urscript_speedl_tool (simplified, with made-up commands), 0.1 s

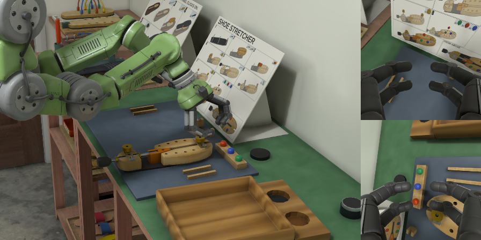R 110 711 1447, 55 82 -16, -76 42 -50, 28, tips 19 -22 131, 18 22 131, -18 22 131, -18 -22 131. L -21 678 1726, 45 74 50, 75 0 -67, 28, tips 18 22 130, 18 -21 130, -18 -22 131, -18 22 131. Base. Camera 816, 1 43 90, 100 -2 0

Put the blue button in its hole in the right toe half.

right: speedl(in_tool([0.040, -0.098, 0.068, 0.19, 0.29, -1.68]), a=5)
right: rq_move(199)
right: set_thumb([0.000, 0.000, 0.000])
right: set_index([0.000, 0.000, 0.000])
right: set_middle([0.000, 0.000, 0.000])
right: set_ring([0.000, 0.000, 0.000])
left: speedl(in_tool([0.000, 0.000, 0.000, 0.00, 0.00, 0.00]), a=5)
left: rq_move(199)
left: set_thumb([0.000, 0.000, 0.000])
left: set_index([0.000, 0.000, 0.000])
left: set_middle([0.000, 0.000, 0.000])
left: set_ring([0.000, 0.000, 0.000])
set_base([0.000, 0.000, 0.00])
